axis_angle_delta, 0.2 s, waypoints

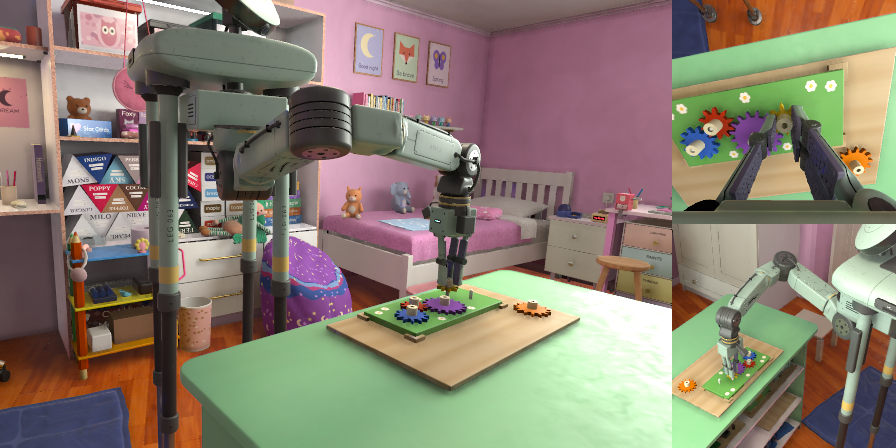R 502 360 835, 0 0 -100, -4 100 0, 18. Base. Camera 1205 -309 1100, -86 48 -17, 48 88 4

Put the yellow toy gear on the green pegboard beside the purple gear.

position: 0.0 0.0 -0.9; rotation: 0.45 -0.64 0.62 0.2; gripper: 1.3
base: 0.0 0.0 0.0
